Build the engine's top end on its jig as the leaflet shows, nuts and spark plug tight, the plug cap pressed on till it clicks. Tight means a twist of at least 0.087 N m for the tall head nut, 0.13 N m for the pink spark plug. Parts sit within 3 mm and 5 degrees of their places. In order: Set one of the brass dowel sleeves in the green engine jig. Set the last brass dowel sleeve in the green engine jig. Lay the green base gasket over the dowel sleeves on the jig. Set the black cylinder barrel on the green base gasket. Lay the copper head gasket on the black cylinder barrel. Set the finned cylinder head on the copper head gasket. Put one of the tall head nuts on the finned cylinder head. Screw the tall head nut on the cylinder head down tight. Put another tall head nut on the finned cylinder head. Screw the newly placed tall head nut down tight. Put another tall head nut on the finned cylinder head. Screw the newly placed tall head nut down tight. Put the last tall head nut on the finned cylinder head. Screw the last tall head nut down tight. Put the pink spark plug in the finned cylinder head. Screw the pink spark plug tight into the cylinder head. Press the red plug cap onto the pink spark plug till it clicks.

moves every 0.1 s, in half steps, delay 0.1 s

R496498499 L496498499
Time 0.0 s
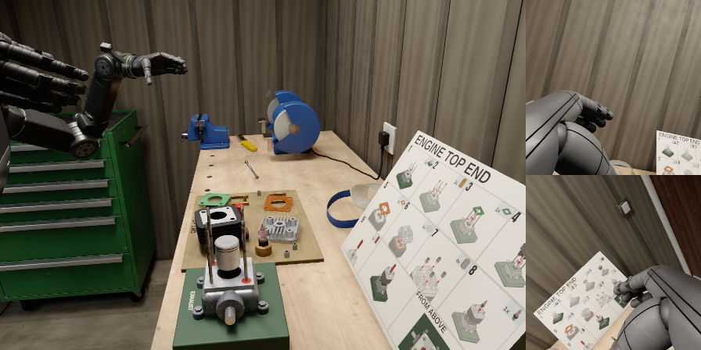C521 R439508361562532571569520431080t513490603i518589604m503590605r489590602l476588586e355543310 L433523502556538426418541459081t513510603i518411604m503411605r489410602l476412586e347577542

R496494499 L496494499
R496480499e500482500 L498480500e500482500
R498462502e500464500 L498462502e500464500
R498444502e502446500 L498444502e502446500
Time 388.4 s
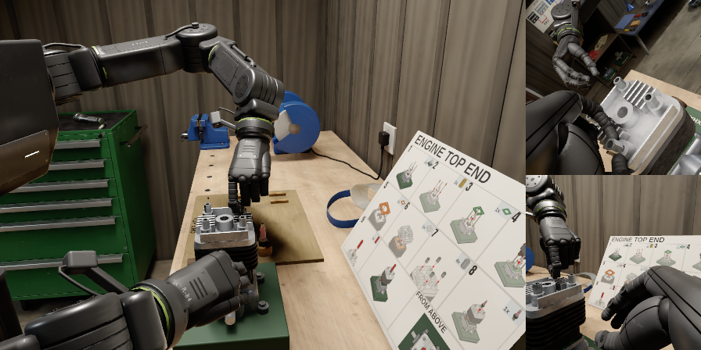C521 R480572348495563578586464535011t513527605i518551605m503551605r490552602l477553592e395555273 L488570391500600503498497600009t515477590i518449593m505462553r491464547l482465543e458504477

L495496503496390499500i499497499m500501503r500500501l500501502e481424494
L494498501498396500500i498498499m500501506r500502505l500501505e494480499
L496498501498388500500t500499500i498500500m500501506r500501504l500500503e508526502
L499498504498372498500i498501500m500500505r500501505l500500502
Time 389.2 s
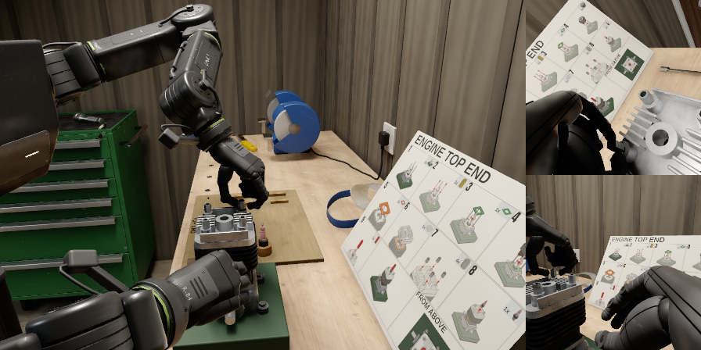C521 R480572348495563578586464535011t513527605i518551605m503551605r490552602l477553592e395555273 L487569392498600499401498512006t515474590i515447592m505464562r491466555l481466548e461496465

L493498503505354497500l501500501e490396318
L495496505505356497500l501500501e471406319
L495494505505390497500l501501502e470438363
L497494504502436498500
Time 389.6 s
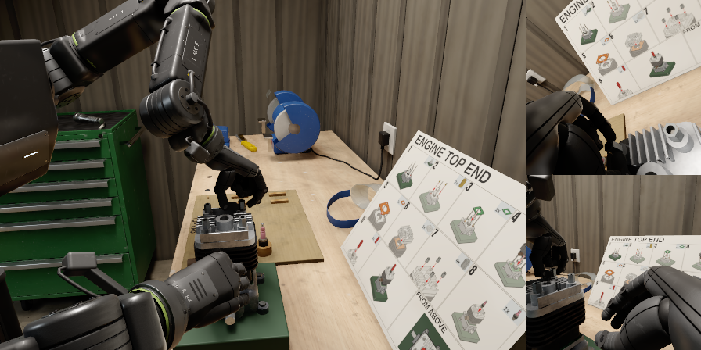C521 R480572347495562578586464535011t513527605i518551605m503551605r490552602l477553592e395555273 L487569392500600499422499438006t515474590i515447592m505464562r491466555l482467549e458481438

hold
hold
hold
hold
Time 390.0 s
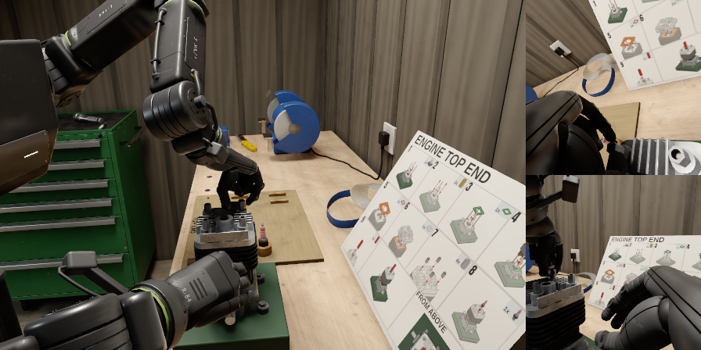C521 R480572348495563578586464535011t513527605i518551605m503551605r490552602l477553592e395555273 L487569392500600500429500430007t515475590i515447592m505464562r491466555l482467550e457480435

Lt500501500i500505500
L498498502500504500500
L498498502500506500500i501505500
L499498504500510500500i501505500
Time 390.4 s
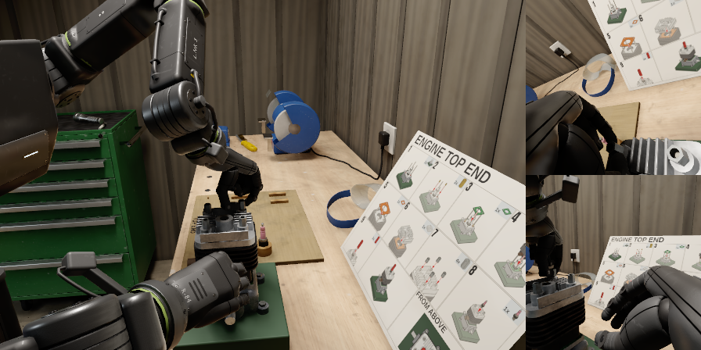C521 R480572347495562578586464535011t513527605i518551605m503551605r490552602l477553592e395555273 L487569392500600500428500431005t515475590i516452592m505464562r491466555l482467550e457480435

L499498504500526500500i501505499
L500498502500546500500t500499500i500501499
L500498502500582500500t500496499i500503498m500500499r500500499l500500499e494486550
L500500500500612500500t500493497i500505496m500500497r500500497l500500498e502504592
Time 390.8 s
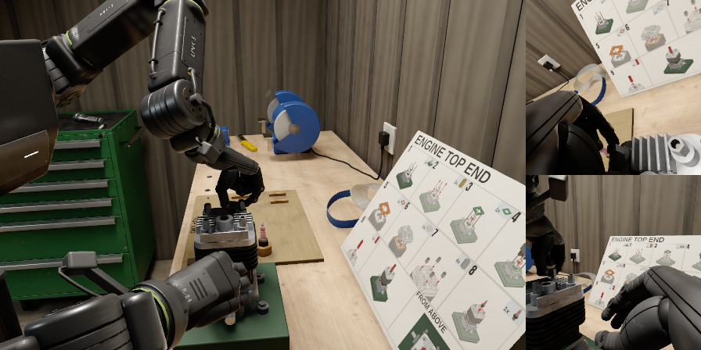C521 R480572347495562578586464535011t513527605i518551605m503551605r490552602l477553592e395555273 L487569392499600501414500449003t515474590i516454592m505464562r491466555l482467550e457478439

L498500500498634500500t500492497i501507496e512544643
L498500500498642502500m500500497l501500498e516588677
L500498502498646500500t501493497i502509495m500500497r500500498l501499498e502598674
L500498502498644500500i502509495r500500498e487586644
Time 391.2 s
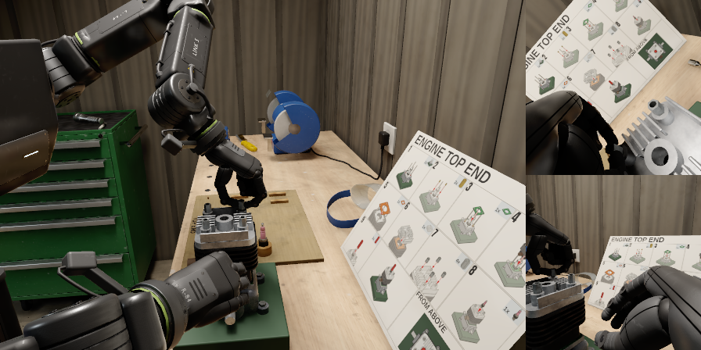C521 R480572348495563578586464535011t513527605i518551605m503551605r490552602l477553592e395555273 L487569391498600501403498525001t514472590i516454592m505463558r492466552l483467547e458488463

L498498502498634500500m500500497r500500498l500500498e482558602
L496498499498622500500r500500498l500500498
L498498500496612499500e491522533
L498498500496606499500m500500498r500499498l500500498e502556529
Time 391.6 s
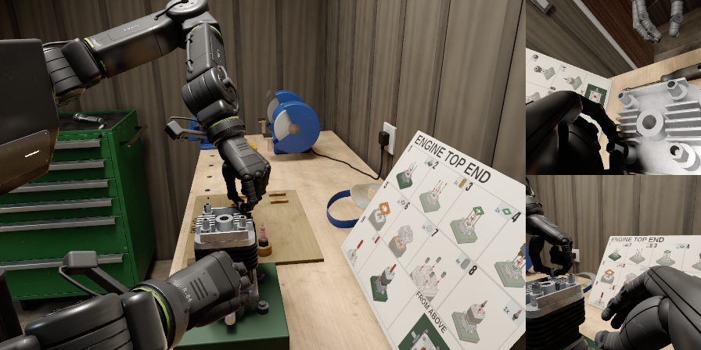C521 R480572347495562578587464535011t513527605i518551605m503551605r490552602l477553592e395555273 L487569391499600503445497583001t514472589i518454592m506463555r492466550l482466545e456494476

L498498500496602499500e511590525
L498498502496610501500
L498498502497624504500t502494498m500499499r500499499l500499499
L496498501497636504500e537574446
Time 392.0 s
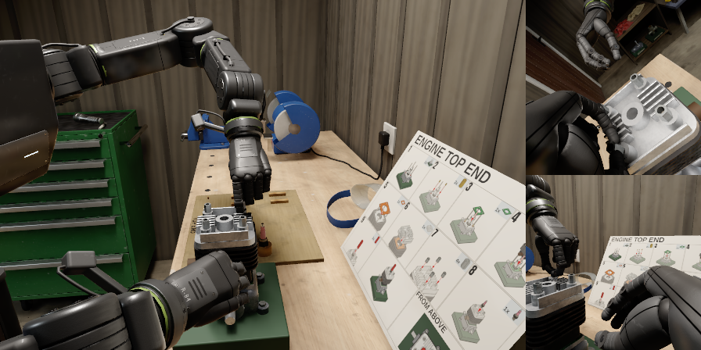C521 R480572347495563578586464535011t513527605i518551605m503551605r490552602l477553592e395555273 L487569391501600502504497600001t514472590i518454592m506463553r492465548l482466543e458509478

L494498501497644504500e544546415
L494498501495622503500
L496498501497578504500
hold
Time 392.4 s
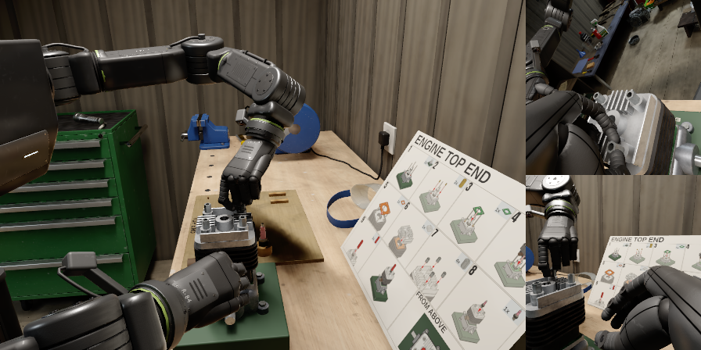C521 R480572347495562578586464535011t513527605i518551605m503551605r490552602l477553592e395555273 L487569390500600500568500574001t515472590i518454592m505462553r492465548l482466543e464515467

hold
L497498504
L497498504500500500500
Lt501495498i499508495r500499499
L497498504500498500500t501498500i500502499r500500499
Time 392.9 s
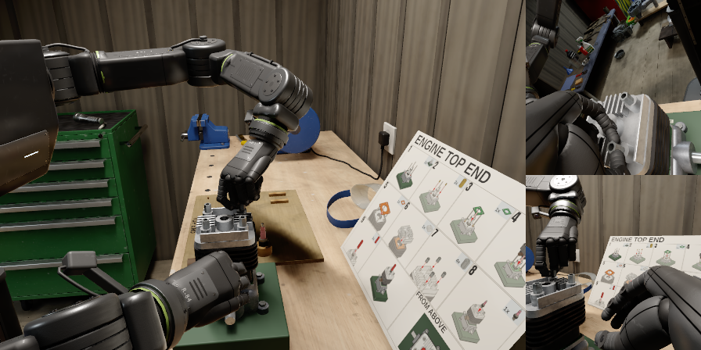C521 R480572347495562578586464535011t513527605i518551605m503551605r490552602l477553592e395555273 L487569390500600501571500571001t515472590i518454592m505462553r492464548l482466543e464515465

L500498502500492500500t500501500i501500500r500501500
L500498502500474500500i502499500r500500501
L500500502500450500500t500502500i501498500e484486538
L499500504500414498500t500502500i500498500
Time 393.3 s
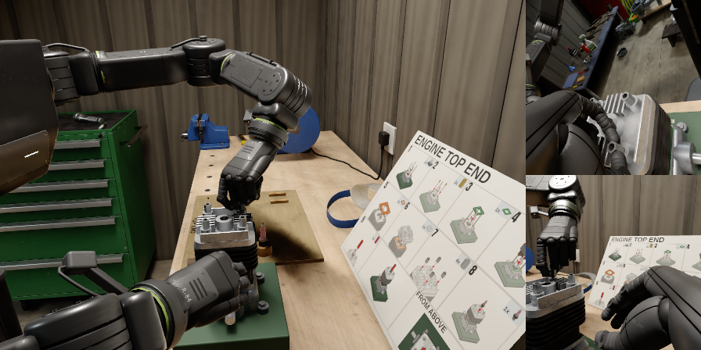C521 R480572347495562578586464535011t513527605i518551605m503551605r490552602l477553592e395555273 L487569390500600501565500576003t515473591i518452593m505462553r492465548l482466543e463515468

L501498504500386498500t500504500i500497500
L501498504500370498500t500501500i500497500e463440560
L499496504498368500500t500499500i500496500m500500502r500501501l500500501
L497496504496376499500m500501502
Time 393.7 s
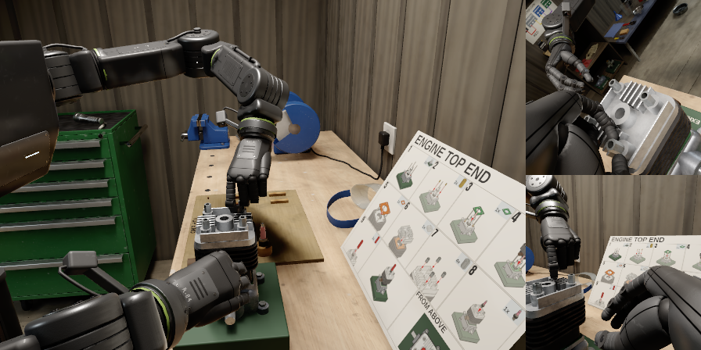C521 R480572348495563578586464535011t513527605i518551605m503551605r490552602l477553592e395555273 L488570391500600503508497600008t515476591i518449592m505462553r492464548l482466543e458506477

L495496503496386499500i498498500m500501504r500502503l500501503e483442505
L494498501496390499500i498500499m500500505r500502503l500501502e496482499
L498498502498380498500i498500499m500500505r500501505l501501505
L500496502499368496500m500500504
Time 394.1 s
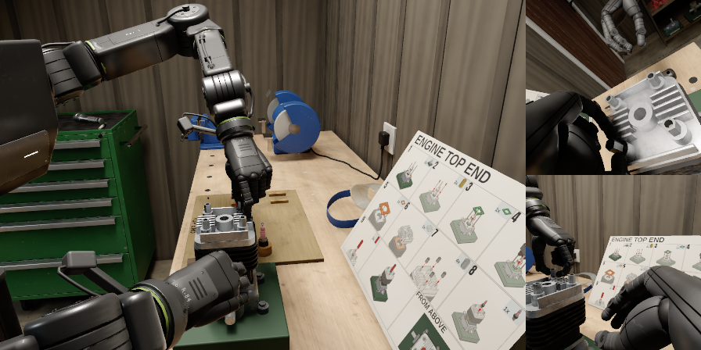C521 R480572347495562578586464535011t513527605i518551605m503551605r490552602l477553592e395555273 L487570391498600502444498583007t515474591i516447592m505463558r492467551l482467546e456499478

L502494502499358496500i499500500m500500503r500499503e532496431
L498494502499354496500r500500501e535474399
L496496501501354496500r500500501l500500501e526434360
L496498501503354496500e509408333
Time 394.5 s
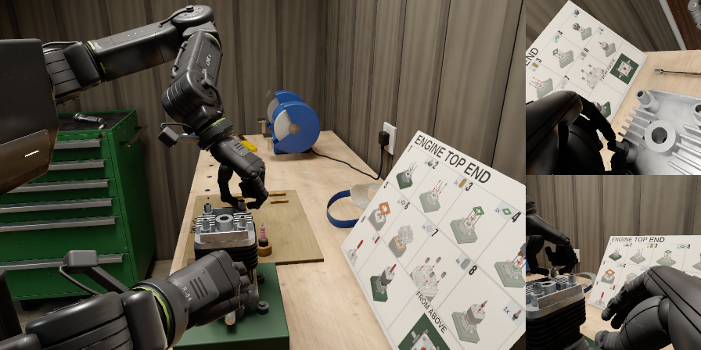C521 R480572348495563578586464535011t513527605i518551605m503551605r490552602l477553592e395555273 L487569392498600499402498518007t515474591i515447592m505463562r492466555l482467549e461496465

L495498503505354497500e488398316
L495496503505360497500e472412323
L495494503505398497500e473442372
hold
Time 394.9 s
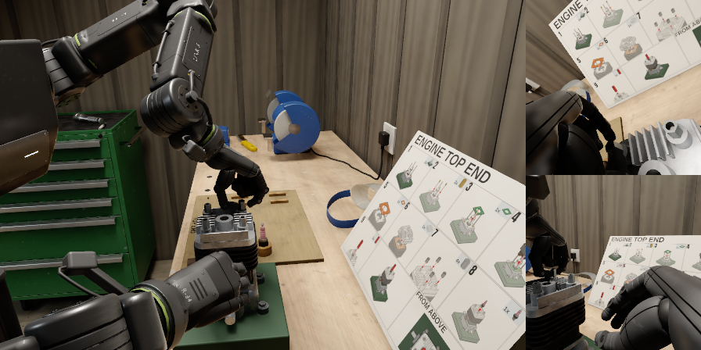C521 R480572347495562578586464535011t513527605i518551605m503551605r490552602l477553592e395555273 L487570392499600499419499441007t515475591i515447592m506463562r492466555l482467550e459481438

hold
hold
hold
hold
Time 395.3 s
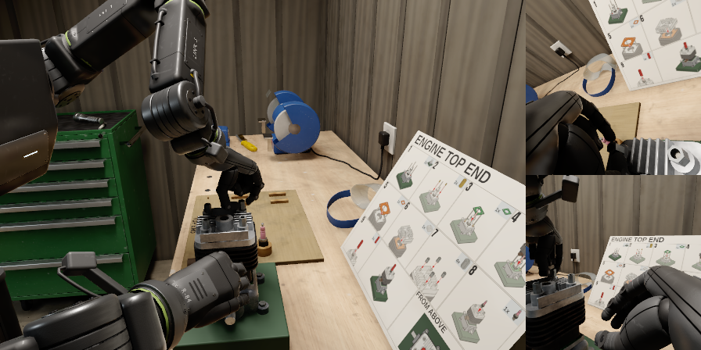C521 R480572348495563578586464535011t513527605i518551605m503551605r490552602l477553592e395555273 L487569392500600500429500429007t515475591i515447592m506463562r492466555l482467550e458480435

L498498500500502500500i500505500
L498498502500504500500
L499500504500506500500i501505500
L499500504500510500500i501505500
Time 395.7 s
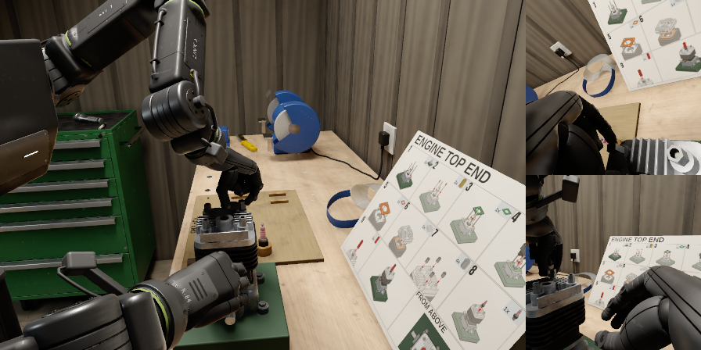C521 R480572347495562578586464535011t513527605i518551605m503551605r490552602l477553592e395555273 L487569392500600500428500430005t515475591i515451592m506463562r492466555l482467550e458480435

L499500504500524500500i501505500
L500498502500546500500i500503500
L500498502500582500500t500497499i500502498e494486552
L500500500500614502500t501493497i501505496m500500498r500500498l500500498e498498589
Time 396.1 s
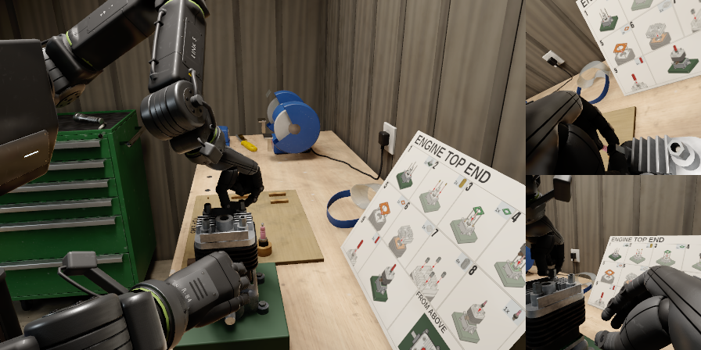C521 R480572347495562578586464535011t513527605i518551605m503551605r490552602l477553592e395555273 L487569392500600501418500443004t515475591i516454593m506463562r492466555l482467550e457479439

L498500500500634502500t501491496i502507495m500500497e509536640
L498498500498642502500i501507496r500500497e512580672
L498498500498644500500t501492497i501508495m500500497l501500498e504600674
L500498502498644500500r500500498e489586645
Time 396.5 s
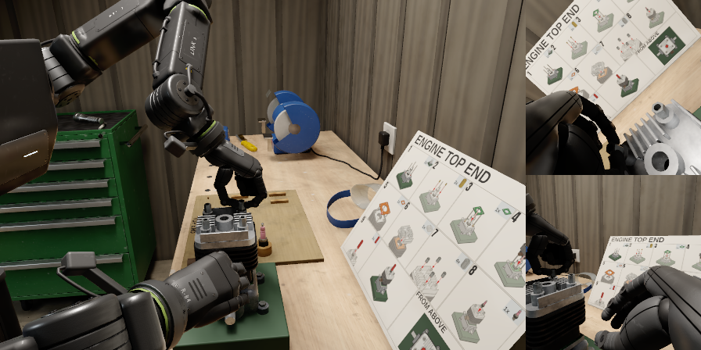C521 R480572347495563578586464535011t513527605i518551605m503551605r490552602l477553592e395555273 L487569391498600501401498515001t515472590i516454592m506463559r492466553l482467548e458487463

L498498502498634500500i501509495m500500497r500500498l501500498e483566605
L498498500496624499500r500500498l500500498
L498498500496614499500
L500498500496608499500m500500498r500500498l500500498
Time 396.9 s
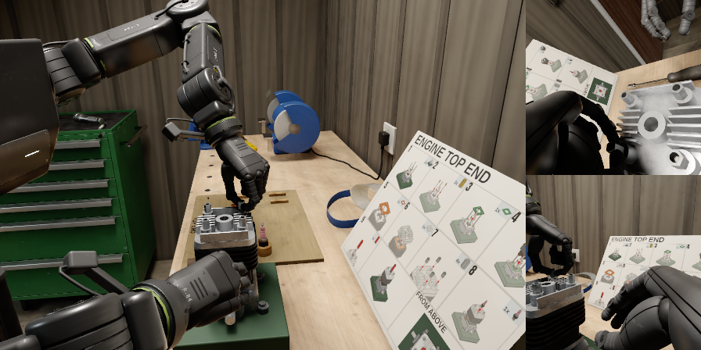C521 R480572347495562578587464535011t513527605i518551605m503551605r490552602l477553592e395555273 L487569391499600502439497579001t514472590i517453592m506463556r492467550l483467545e456495476

L500498500496604499500
L498498500496612501500
L496498499497626504500m500499498r499499499l500499499e531590478
L496498499497638504500
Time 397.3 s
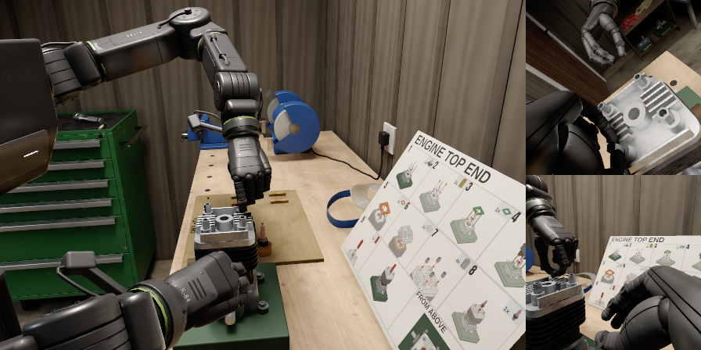C521 R480572347495563578586464535011t513527605i518551605m503551605r490552602l477553592e395555273 L487569391501600502497498600001t515472590i516453592m506463554r492467549l483467544e458506477

L494498501497644504500e542560421
L494498501495618505500
L496498501497572504500r500499499l500499500
hold
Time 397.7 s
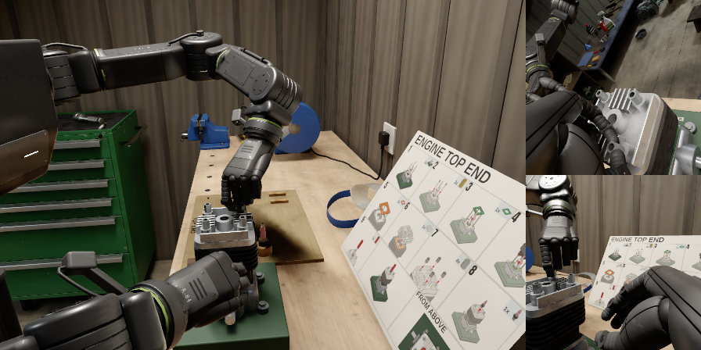C521 R480572347495563578586464535011t513527605i518551605m503551605r490552602l477553592e395555273 L487569390501600501565499576001t515472590i516453592m506462552r491466548l482466543e464514466

hold
hold
hold
L498498502500498502500t501495498i501507496r500499500
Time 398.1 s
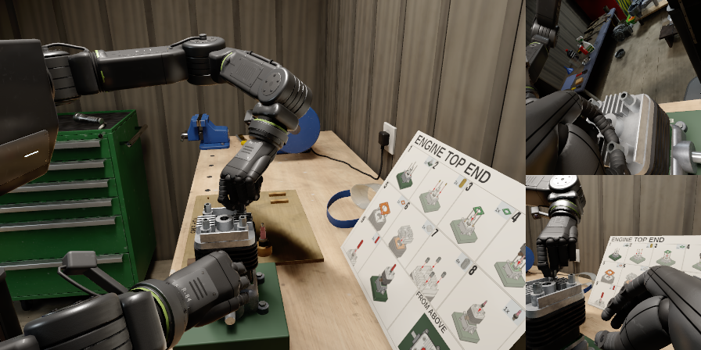C521 R480572347495563578586464535011t513527605i518551605m503551605r490552602l477553592e395555273 L487569390500600500571500571001t515472590i516453592m506462552r492465547l482465543e464514465

L498498502500492500500t500499499i500502499r500499500
L498498502500474500500t500501500i500499500r500501500e492492519
L499498504500450500500t500501500i500498500r500501500
L499498504500414500500t500502500i500498500e477474553
